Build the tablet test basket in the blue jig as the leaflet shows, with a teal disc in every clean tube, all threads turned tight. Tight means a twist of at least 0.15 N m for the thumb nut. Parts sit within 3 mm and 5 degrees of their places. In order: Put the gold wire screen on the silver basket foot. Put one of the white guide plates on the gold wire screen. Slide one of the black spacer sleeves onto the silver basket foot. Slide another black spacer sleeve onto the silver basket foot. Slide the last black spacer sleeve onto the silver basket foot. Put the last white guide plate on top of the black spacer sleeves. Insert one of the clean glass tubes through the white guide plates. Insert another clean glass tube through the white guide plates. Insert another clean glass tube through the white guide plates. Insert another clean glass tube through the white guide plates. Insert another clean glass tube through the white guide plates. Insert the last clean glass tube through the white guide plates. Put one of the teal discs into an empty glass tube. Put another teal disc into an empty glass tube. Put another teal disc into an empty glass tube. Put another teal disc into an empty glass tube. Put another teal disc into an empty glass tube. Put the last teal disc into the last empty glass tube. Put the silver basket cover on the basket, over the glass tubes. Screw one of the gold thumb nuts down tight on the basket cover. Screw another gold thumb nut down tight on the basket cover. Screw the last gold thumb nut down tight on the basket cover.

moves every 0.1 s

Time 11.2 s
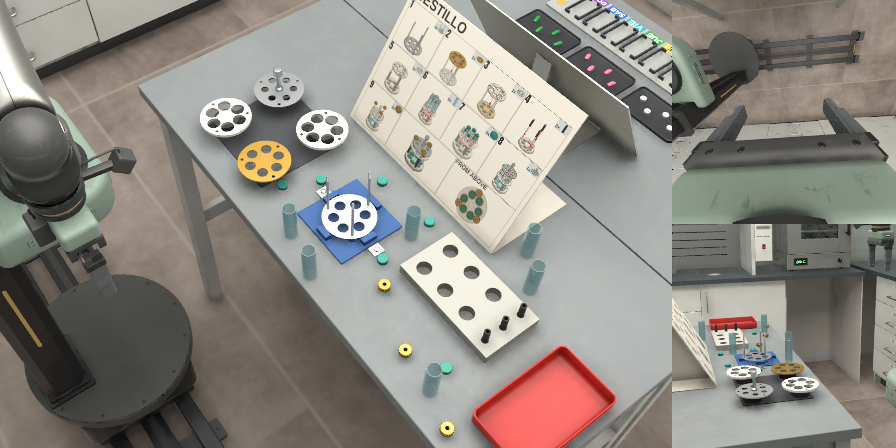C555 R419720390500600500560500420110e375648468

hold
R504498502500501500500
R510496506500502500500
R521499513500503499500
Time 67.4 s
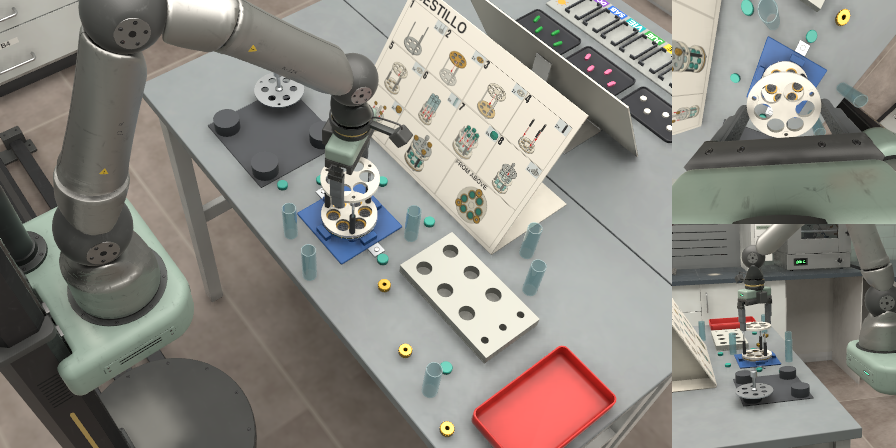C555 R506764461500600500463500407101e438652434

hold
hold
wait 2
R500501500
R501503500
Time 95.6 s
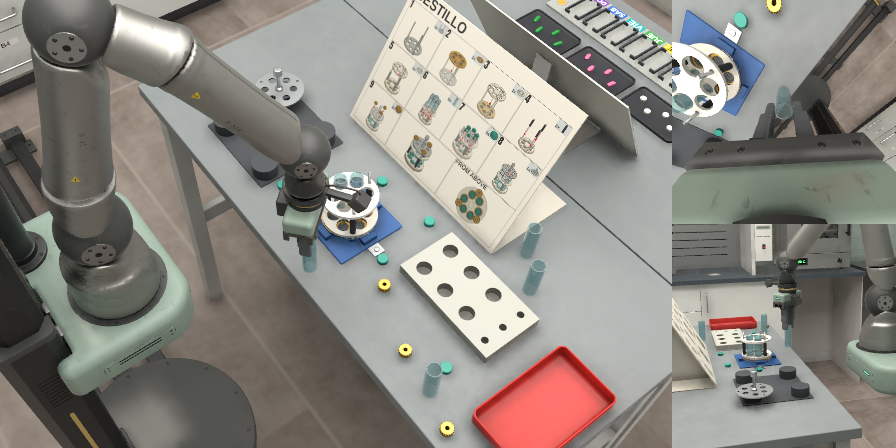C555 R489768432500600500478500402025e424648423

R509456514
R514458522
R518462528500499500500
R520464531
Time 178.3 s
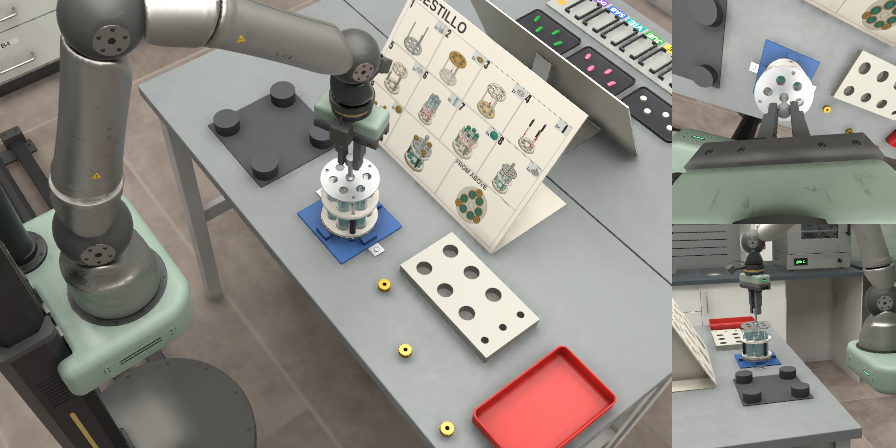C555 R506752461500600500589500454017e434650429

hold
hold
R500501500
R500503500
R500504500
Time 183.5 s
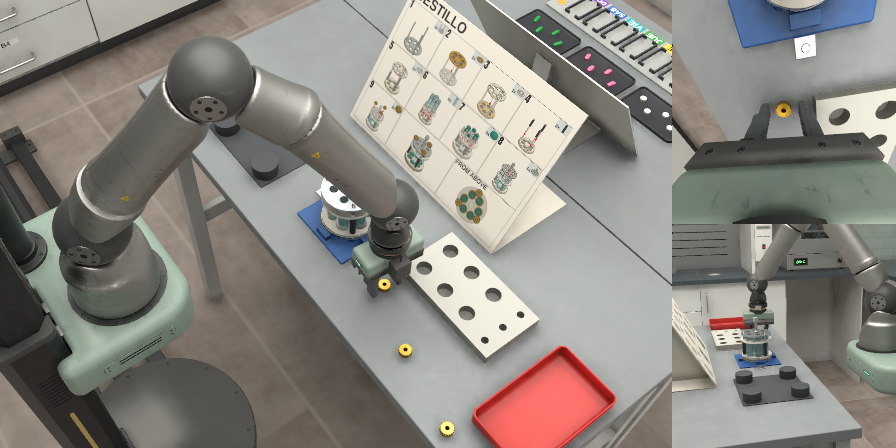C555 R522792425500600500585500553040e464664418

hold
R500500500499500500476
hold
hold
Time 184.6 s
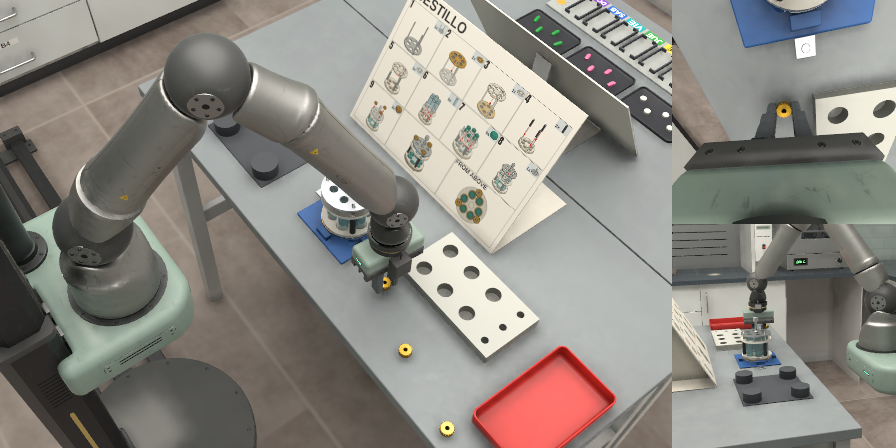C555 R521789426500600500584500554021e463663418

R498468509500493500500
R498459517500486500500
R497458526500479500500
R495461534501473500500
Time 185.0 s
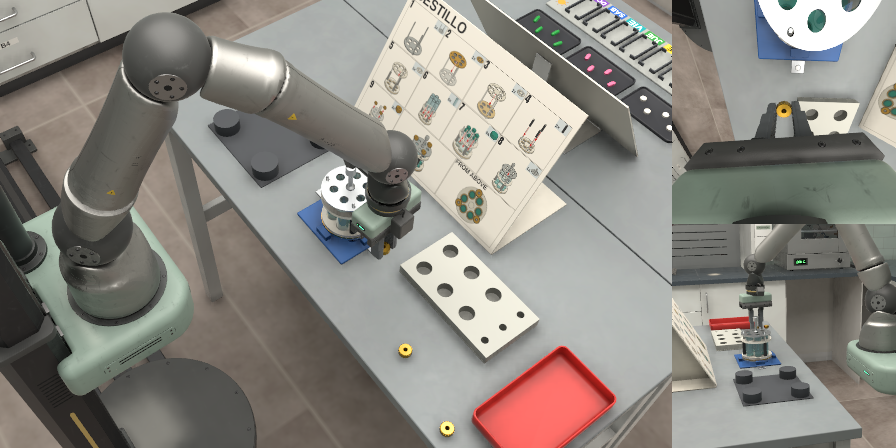C555 R520772435500600500568500573021e453657419

R494465539500468501500
R494468542500465500500
R493472545500463500500
R493477546500463501500
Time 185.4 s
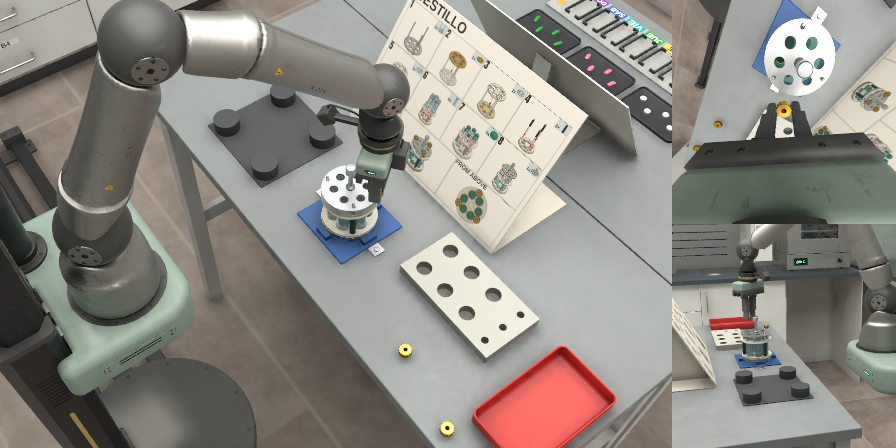C555 R517758454500600499520501598021e446654422

R493491545500464501500
R494505540501467500500
R497513525501480500500
R499516510501493500500
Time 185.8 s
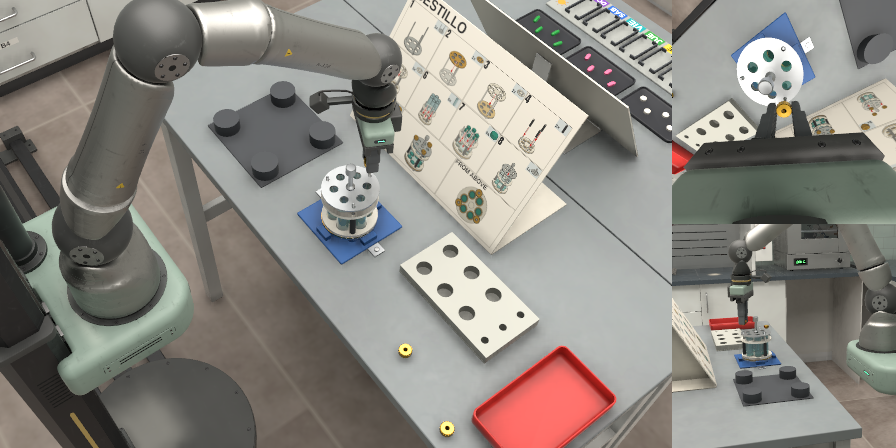C555 R515761468500600500481500598021e449655425

R500511502500498500500
hold
hold
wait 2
R500501500
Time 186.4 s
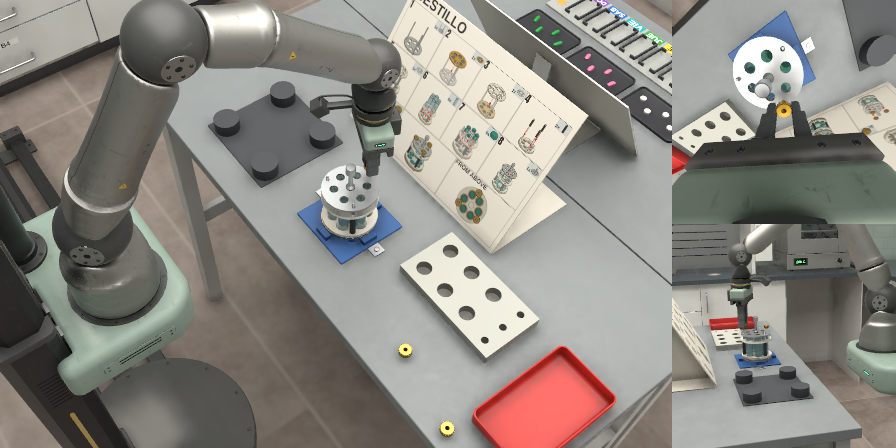C555 R515762468500600500480500598021e451656426

R500503499
R500505499
R500505500
R500504500
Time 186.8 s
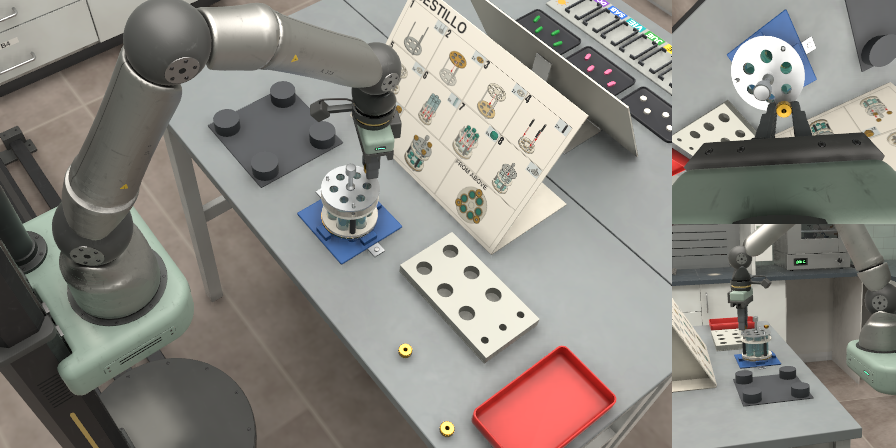C555 R515764468500600500480500598021e452657426

R500504500
R500505500
R500505500
R500503500500509500500
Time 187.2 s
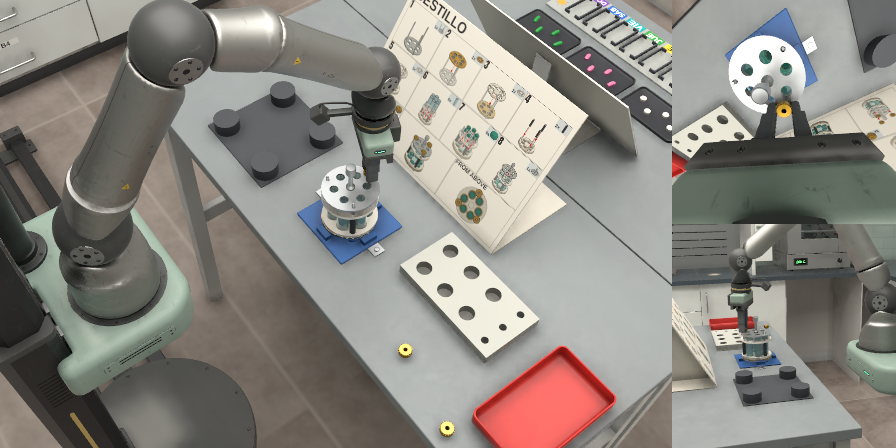C555 R515766468500600500482500598021e453657426

R500501500500523500500
R500501500500536500500
R500501500500546500500
R500501500500551500500
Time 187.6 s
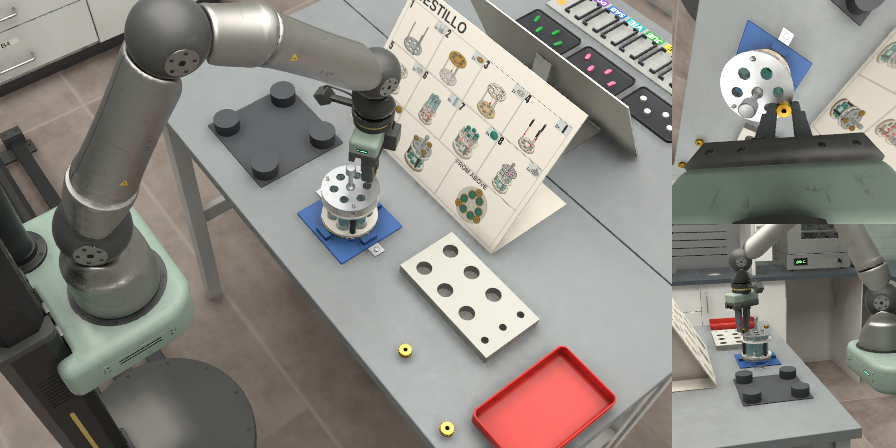C555 R515766468500600500540500592021e451657429

R500501500500552500500
R500501500500552500500
R500501500500552500500
R500501500500552500500
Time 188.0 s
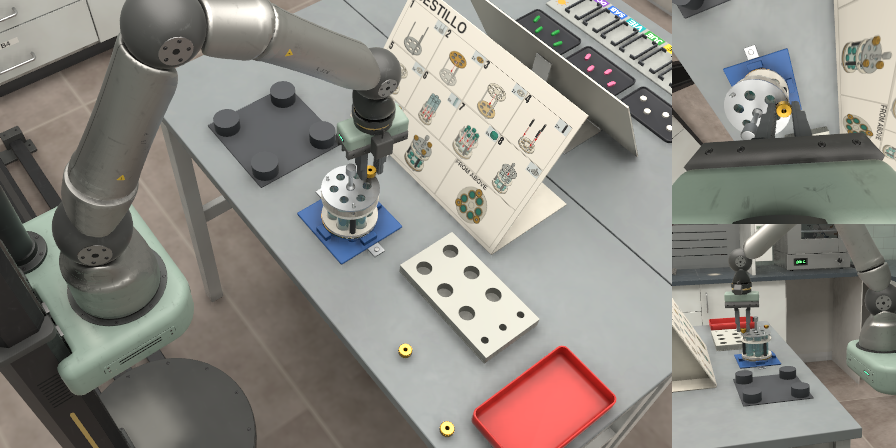C555 R515766468500600500594500535021e450656432

R500501500500552500500
R500501500500552500500
R500501500500552500500
R500501500499551500500
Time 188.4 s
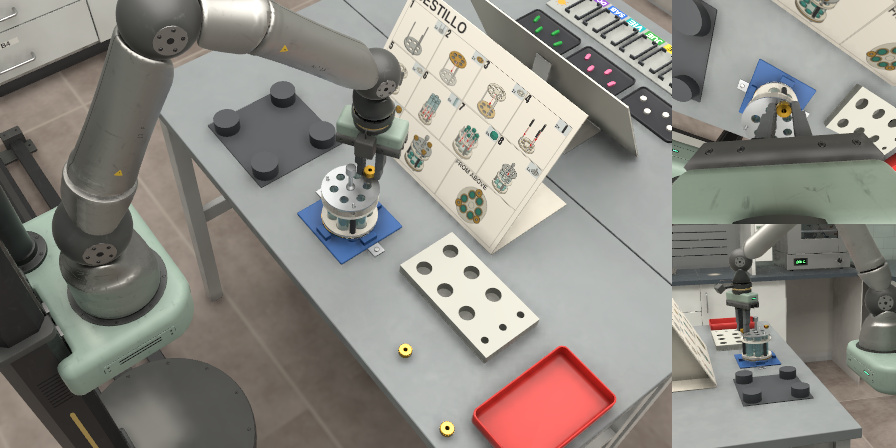C555 R515766468500600500590500457021e448656436

R500501500499551500500
R500501500500552500500
R500501500500552500500
R500500500500552500500
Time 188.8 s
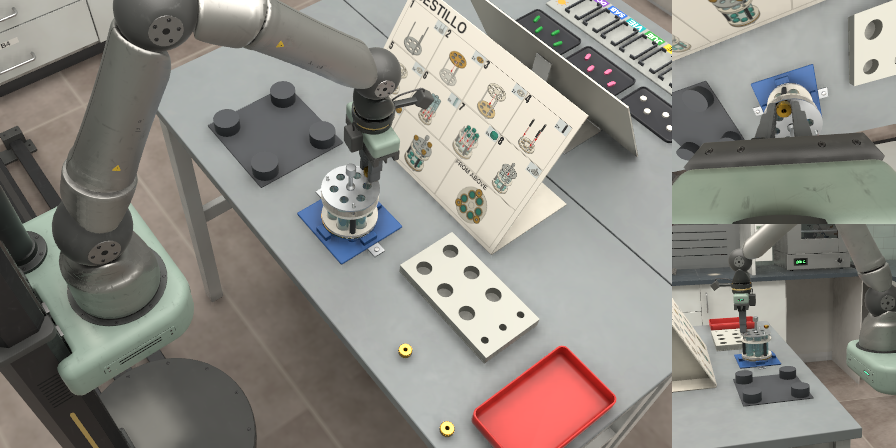C555 R515766468500600500533500405021e446656440

R500500500500552500500
R500500500500552500500
R500500500500551500500
R500500500500551500500
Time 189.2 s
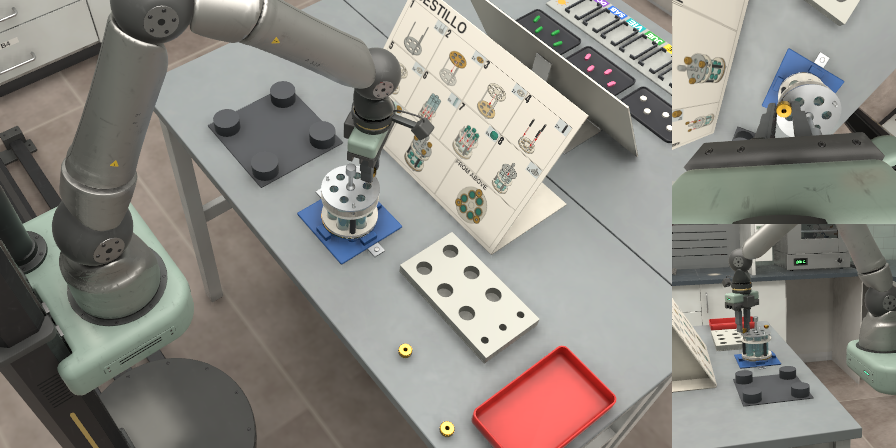C555 R515766468500600500455500411021e445656443

R500500500500552500500
R500500500500552500500
R500500500500551500500
R500500500500552500500
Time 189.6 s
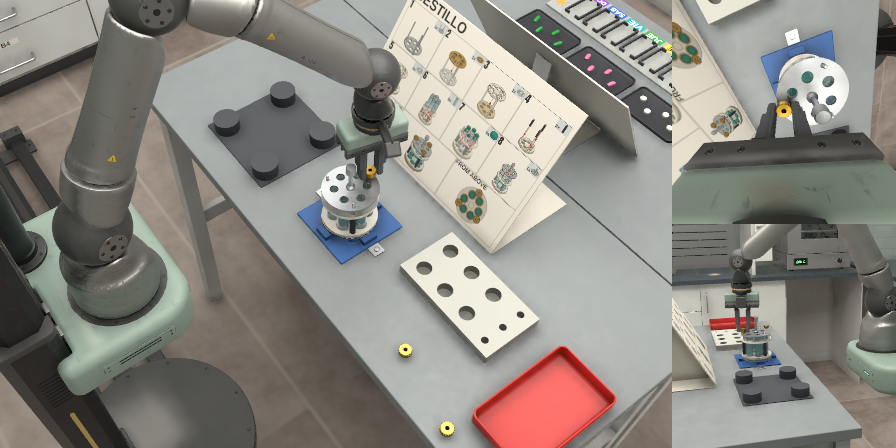C555 R515767468500600500405500469021e443657447

R500500500500552500500
R500500500500551500500
R500500500500551500500
R500500500500548500500
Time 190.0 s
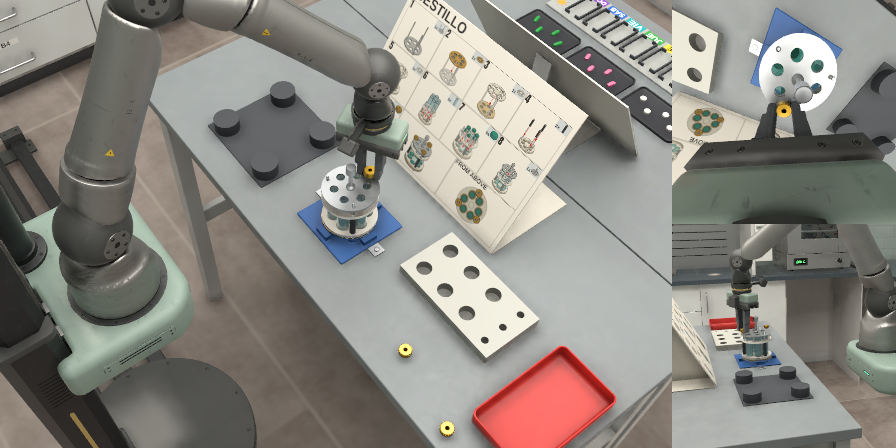C555 R515767468500600500411500546021e441658452

R500500500500542500500
R500500500500529500500
R500500500500513500500
hold
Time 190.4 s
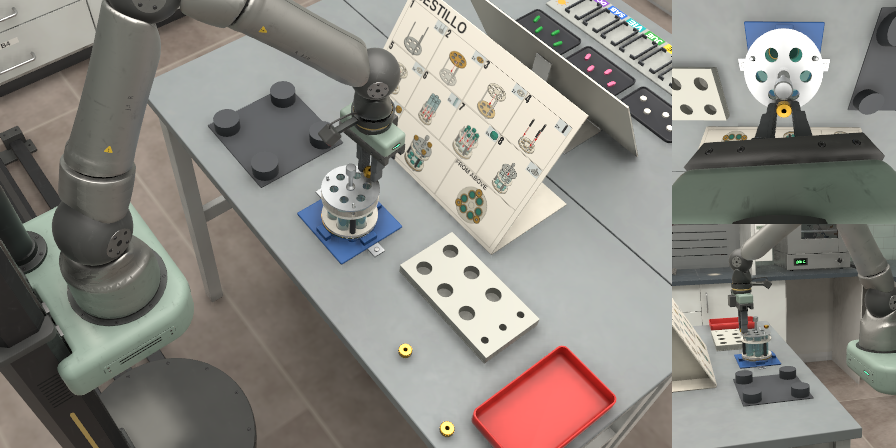C555 R515767468500600500433500574021e440659455

hold
R500500500500484500510
R500500500500467500505
R500500499500456500500
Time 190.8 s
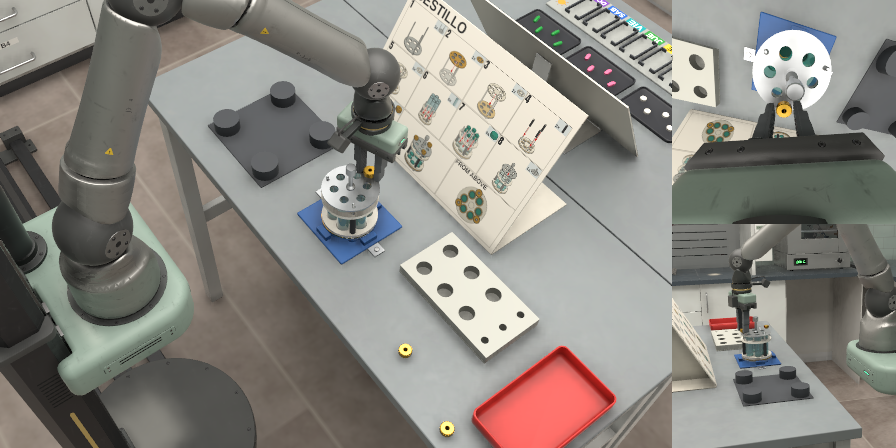C555 R515767468500600500412500548026e440658454

R500500500500449500500
R500500500500447500500
R500500500500446500500
R500500500500446500500
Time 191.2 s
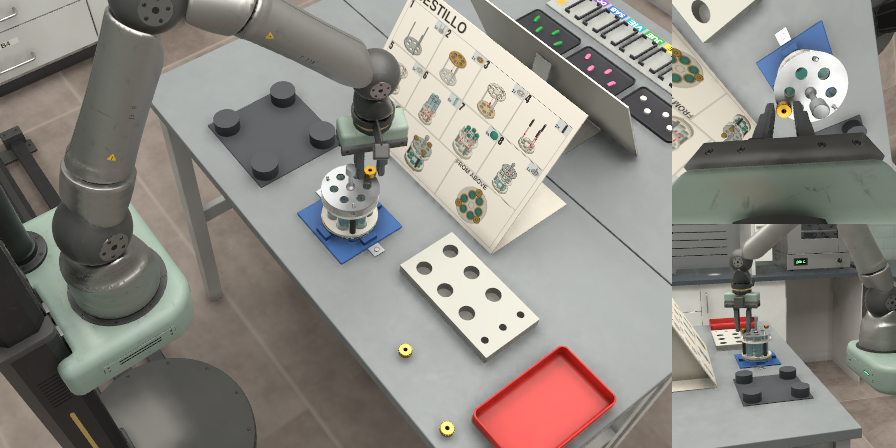C555 R515767468500600500405500468026e442657448

R500500500500446500500
R500500500500446500500
R500500500500446500500
R500500500500446500500
